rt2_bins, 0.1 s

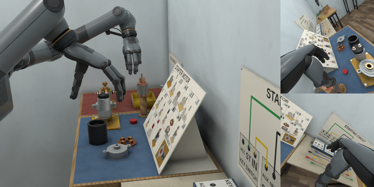R 502 -220 1186, 0 0 -100, 100 0 0, 96, tips 17 -13 122, 29 106 124, 6 107 125, -18 107 121. L 519 448 1081, -1 -2 -100, -34 94 -1, 59, tips 17 -9 123, 27 -84 124, 6 -85 124, -13 -40 66. Base. Camera 675 -1080 1461, -7 95 -31, 100 6 -5

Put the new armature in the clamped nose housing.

0 128 128 128 128 128 128 0 128 128 128 128 128 128 128 128 128 128 128 128 137 136 127 128 128 142 99 128 128 128 128 128 128 128 128 128 128 128 128 128 128 128
